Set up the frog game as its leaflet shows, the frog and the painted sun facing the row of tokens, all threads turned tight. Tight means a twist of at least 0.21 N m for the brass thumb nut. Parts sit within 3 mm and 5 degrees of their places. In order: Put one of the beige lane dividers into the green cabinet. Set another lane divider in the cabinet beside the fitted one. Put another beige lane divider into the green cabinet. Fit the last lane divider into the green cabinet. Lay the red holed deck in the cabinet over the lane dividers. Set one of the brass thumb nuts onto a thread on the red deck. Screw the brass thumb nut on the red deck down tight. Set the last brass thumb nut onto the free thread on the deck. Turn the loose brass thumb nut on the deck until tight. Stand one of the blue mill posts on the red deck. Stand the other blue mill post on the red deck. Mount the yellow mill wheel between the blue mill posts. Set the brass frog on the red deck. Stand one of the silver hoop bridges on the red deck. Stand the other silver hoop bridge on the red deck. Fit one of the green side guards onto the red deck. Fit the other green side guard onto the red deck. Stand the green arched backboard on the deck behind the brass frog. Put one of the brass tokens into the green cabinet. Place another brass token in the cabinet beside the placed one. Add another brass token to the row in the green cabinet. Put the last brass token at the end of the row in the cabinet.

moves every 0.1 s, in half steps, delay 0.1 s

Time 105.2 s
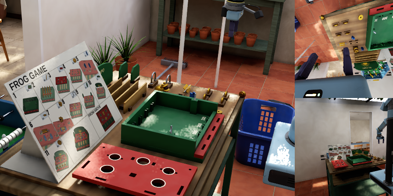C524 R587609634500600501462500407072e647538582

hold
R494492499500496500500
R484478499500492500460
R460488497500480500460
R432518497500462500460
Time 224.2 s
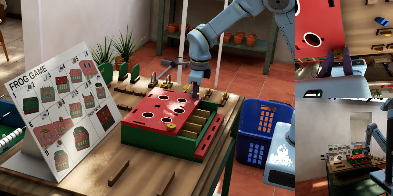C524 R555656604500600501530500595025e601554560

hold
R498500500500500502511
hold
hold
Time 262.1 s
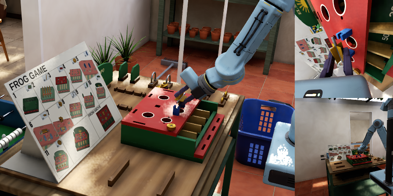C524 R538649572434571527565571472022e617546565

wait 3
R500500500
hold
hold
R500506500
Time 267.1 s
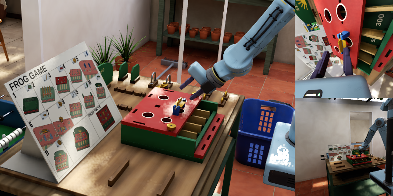C524 R545645572437574524572567482037e629544555

R483508580517462468500
R479512590515460468500e436518520
R476514597514454466500e423524526
R473516603512450465500e414532530
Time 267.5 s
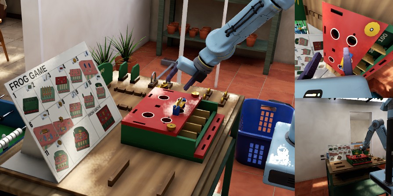C524 R542645591450585519587548513061e619546556

R475514605510448465500
R475514603507446467500
R475514603505446468500
R475514605503444468500
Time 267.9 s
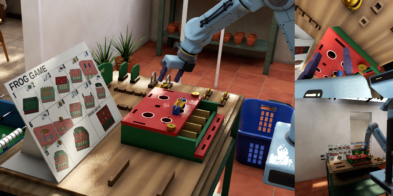C524 R535648616471595511582519554061e600554565

R477514604499444469500
R478518598496446473500
R479524592496450477500
R485530566495464483500
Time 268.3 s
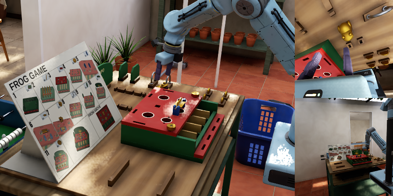C524 R530652639490599504555502584061e585566583

R492532535498482489500
R496522513499492496500
hold
hold
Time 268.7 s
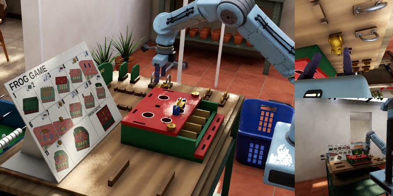C524 R528658648499600501539500592061e578575593

hold
hold
hold
R499512496
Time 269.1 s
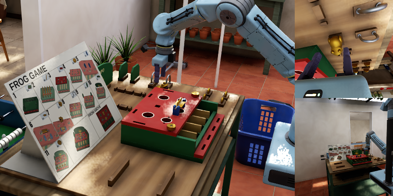C524 R528658649499600500538500592061e578575593

R499524494502500500500
R499530496
R500528498
R500528500
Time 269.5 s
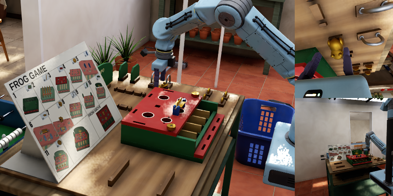C524 R527663648499600501538499592061e577576592

R500528500
R500528500
R500526500
R500522498
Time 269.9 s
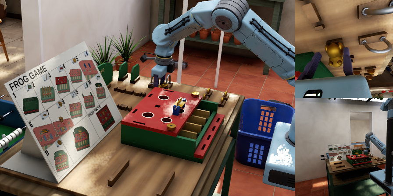C524 R527668648499600501539500592061e575579593

R500520498
R498512498
R498504498
hold
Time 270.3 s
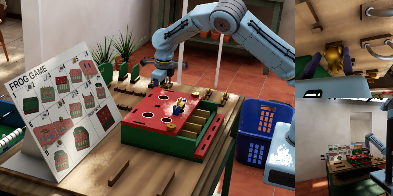C524 R527672648499600501538500592061e573581593

R500498498500498500460
R498500498500498500460
R498500498500500500460
R498500498500500500460
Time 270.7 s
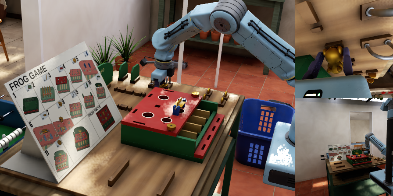C524 R527672647499600501538499593048e573581593

R498500500500500500490
R500500500500500500490
R500500500500500502490
hold
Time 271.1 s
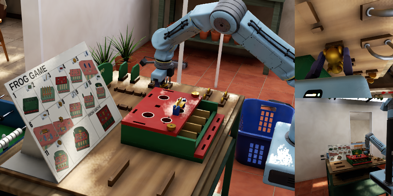C524 R527672647499600501538499593047e573581593

hold
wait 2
R500488498
R500478498
R498466500498500500500
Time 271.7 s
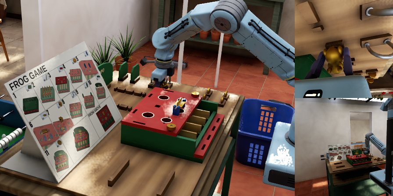C524 R527671647499600501538499593047e574580593

R498460498
R498448486
R497434467
R494434440
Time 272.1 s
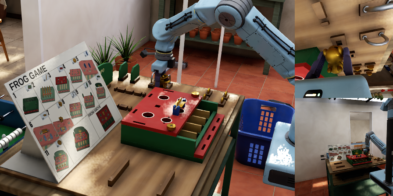C524 R527661645499600500538500593047e576576591

R491440417
R490450403
R489454397
R489466395
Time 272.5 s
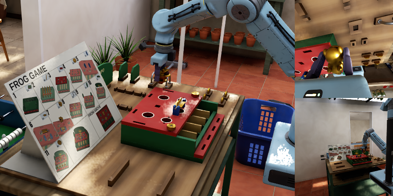C524 R525649627499600501538500593047e583568580

R487476393
R488486389
R488494391
R489508397
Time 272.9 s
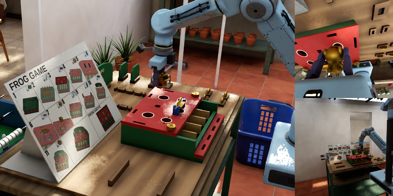C524 R523644603499600501538500593047e588563567

R489518407
R492524436
R495526467
R500518488
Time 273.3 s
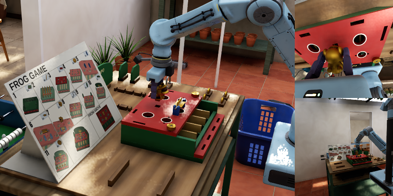C524 R521648586499600501538500593047e590563557

hold
hold
hold
hold
hold
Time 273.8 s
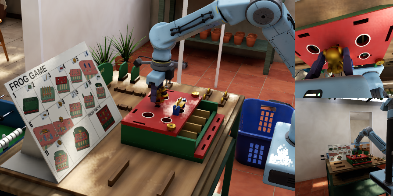C524 R521650585499600500538500593047e589564556

hold
R500504500498504500500
R500510500498508498500
R500512500
R500508500
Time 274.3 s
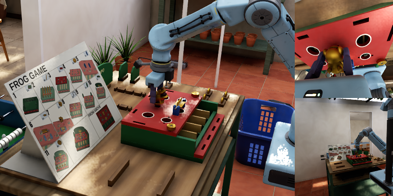C524 R521652585500600500541500591047e588565556

R502508500
R500510500
R500512500
R500512500
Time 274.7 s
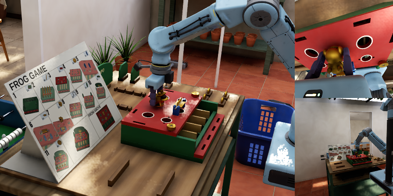C524 R521654585500600500541500591047e587566556

R500508500
hold
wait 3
R500502500500500500510
hold
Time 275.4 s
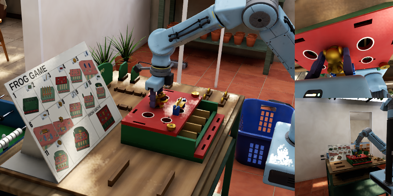C524 R521655585500600500541500591047e587566556

hold
hold
hold
hold
R502484502
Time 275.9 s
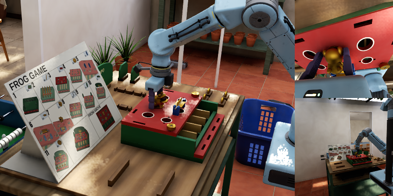C524 R521655585500600500541500591057e587566556

R502464502
R502446502
R499442504500502500500
R502436514500508500500
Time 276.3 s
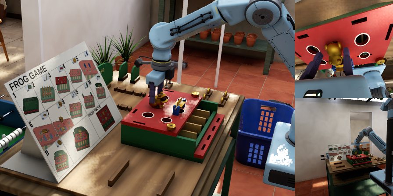C524 R521649586500600500541500591057e589564556

R507442532500518500463
R513468567500538500500
R520500601500556500500
R522520613500564500500
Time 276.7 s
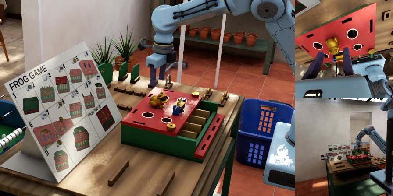C524 R523637593499600500555501584047e592561560

R524524613500564500500
R524528613500564500500
R524528615500564498500
R524528615502564500500
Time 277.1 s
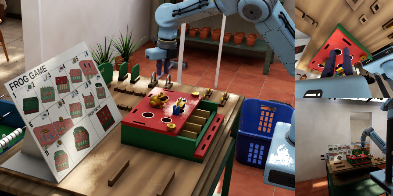C524 R528643618499600500587501548020e586564569

R522528613502564500500
R524528611500564500500
R524530613500564500500
R521532605502558500500
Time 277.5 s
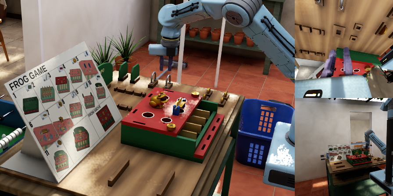C524 R533649643500600500600500501020e579572582

R519536592502552500500
R514538565500536500500
R507534534500518500500
R501520508
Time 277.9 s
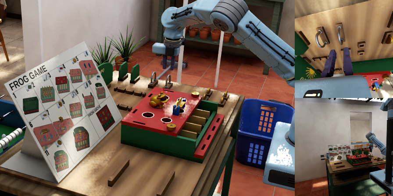C524 R537656663500600500593500464020e574581595

hold
hold
hold
R500500500
hold
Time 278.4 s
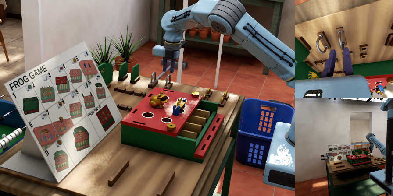C524 R537659664500600500592500462020e573582596

hold
R498514502
R498526502502500500500
R498532502
R500530500
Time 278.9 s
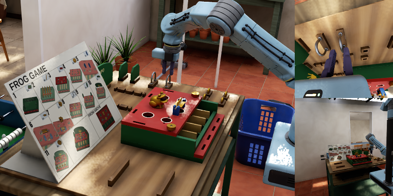C524 R536662665500600501592501462020e572584596

R500526502
R498520502
R498512500
R498504500
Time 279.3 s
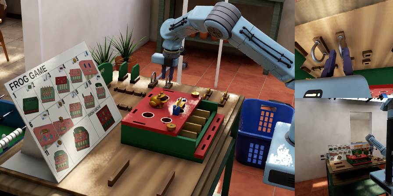C524 R536668665500600501592501462020e570587597

hold
R498498500500500502480
hold
R500500500
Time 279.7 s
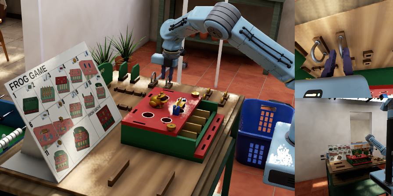C524 R536668665499600501592501462020e570587597

hold
hold
hold
hold
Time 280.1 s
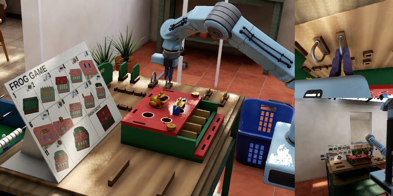C524 R536668665499600501592502462006e570587597

hold
R500490500
R500478500
R500466500
R500460498
R499448482
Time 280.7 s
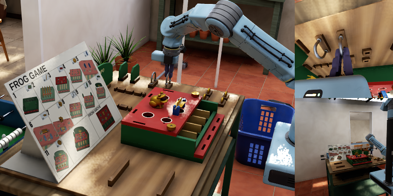C524 R536665665499600501592502462006e571585597

R497440459
R494444428
R491456405
R489466393
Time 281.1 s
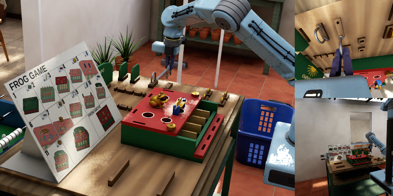C524 R535653659499600501592502462006e575577589

R490470389
R492472391498502498500
R492472391
R490474391
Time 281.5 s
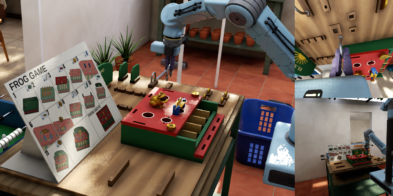C524 R533646635499600501592502462006e582569571

R490472389
R489472393
R490472389
R490474389
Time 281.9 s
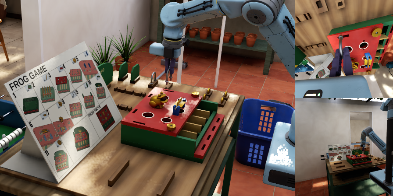C524 R531639609499600501592501461006e590563557

R490476391
R490482389
R490490387
R490500389
